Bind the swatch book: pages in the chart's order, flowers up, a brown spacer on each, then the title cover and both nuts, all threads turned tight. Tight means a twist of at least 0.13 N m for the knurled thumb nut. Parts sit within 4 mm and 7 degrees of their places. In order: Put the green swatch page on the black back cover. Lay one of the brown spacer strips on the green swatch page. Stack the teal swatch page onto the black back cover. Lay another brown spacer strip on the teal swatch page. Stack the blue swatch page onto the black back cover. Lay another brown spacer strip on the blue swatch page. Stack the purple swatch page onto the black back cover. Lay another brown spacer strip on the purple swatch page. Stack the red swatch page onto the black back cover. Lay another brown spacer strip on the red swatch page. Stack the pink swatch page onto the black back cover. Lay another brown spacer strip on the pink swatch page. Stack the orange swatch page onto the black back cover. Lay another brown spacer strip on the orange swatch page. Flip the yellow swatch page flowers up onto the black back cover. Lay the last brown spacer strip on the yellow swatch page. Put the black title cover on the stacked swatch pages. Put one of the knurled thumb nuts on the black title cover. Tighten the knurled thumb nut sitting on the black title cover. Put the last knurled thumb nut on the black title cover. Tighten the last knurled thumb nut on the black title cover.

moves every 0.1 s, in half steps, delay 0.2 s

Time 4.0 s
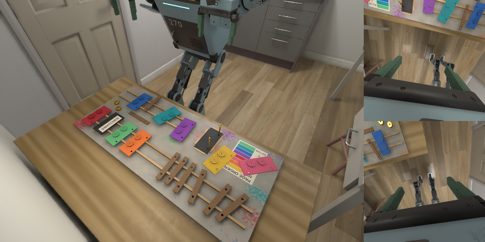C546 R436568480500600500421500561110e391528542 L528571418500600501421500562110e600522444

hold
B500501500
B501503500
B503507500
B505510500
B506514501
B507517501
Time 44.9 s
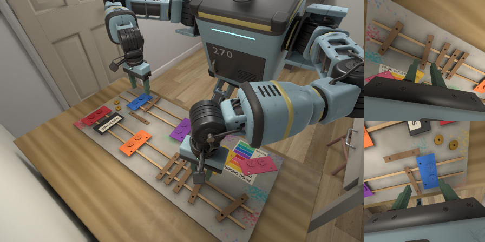C546 R453622414500600499419501559069e425559487 L511625317501600500410501544031e586557328

hold
R500500500
L499502498
L494510492
L489522486500502500500
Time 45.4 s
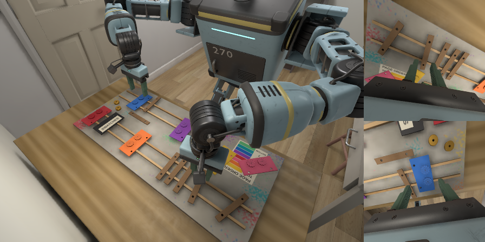C546 R451624415500600499420500559069e425559488 L511625317501600500410501544031e586557328

L489540486
L494550489
L498544494
L499530498
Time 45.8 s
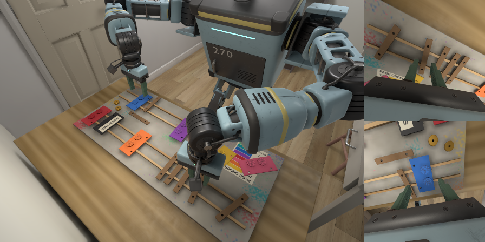C546 R451624415500600499420500559069e425559488 L509632314501600500410501544031e583562329

L500516500
L500508500
hold
hold
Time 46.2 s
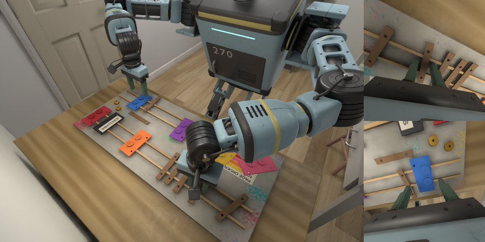C546 R451624415500600499420500559069e425559488 L509637314501600500410501544031e583565329

L500498500500500500480
hold
hold
hold
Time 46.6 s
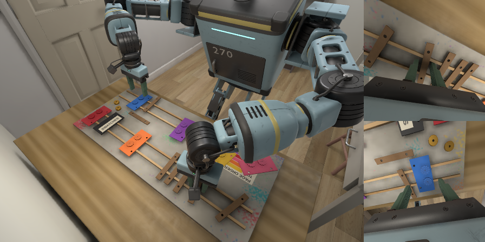C546 R451624415500600499420500559069e425559488 L509637314501600500410501544023e583565329

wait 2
L501486504
L504468512500502500500
L511442532500506500500e524460495
L522422556500508500500e532448493
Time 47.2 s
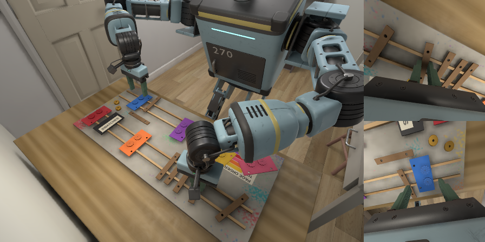C546 R451624415500600500420500559069e425559488 L509635315501600500410501545016e584563328

L534422582499510498500e541446495
L541436602500512500500e542452496
L545464611502514499500
L544484609502514499500
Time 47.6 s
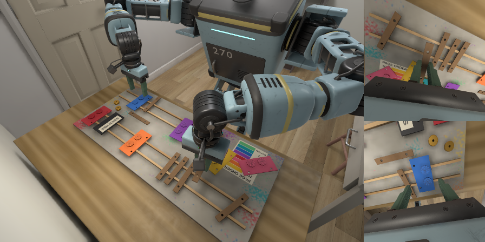C546 R451624415500600499420500559069e425560488 L514620328501600498414502550016e592552327

L540502597500514500500
L533508580500512500500
L521518554e502502499
L512524529502504499500e497502500
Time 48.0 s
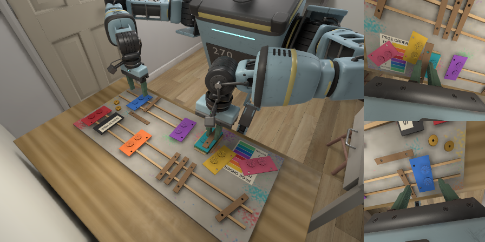C546 R451624415500600499420500559069e425560488 L523617348500600498419502558016e596550327

L503518510
L500508503
hold
hold
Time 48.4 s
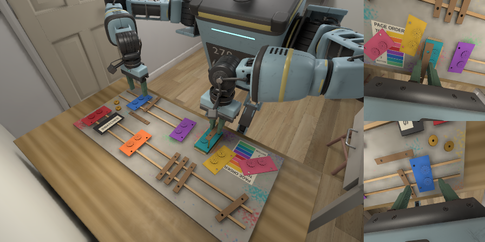C546 R451624415500600499420500559069e425559488 L526621356501600498421502561016e596550327

hold
L500504500
L500508500
L500510500
L500510500
